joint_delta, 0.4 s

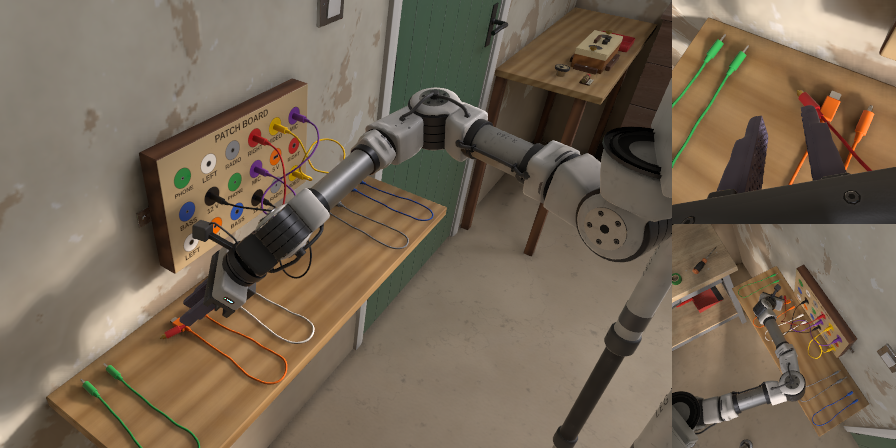R joints 34 91 -102 106 -131 53 -116, 840 214 931, 62 28 -73, 41 -91 0, 29. Torso joints 687. Base. Camera 417 737 1608, 26 -75 -61, -93 -36 5

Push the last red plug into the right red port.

R523434462451406399464503 B500500500
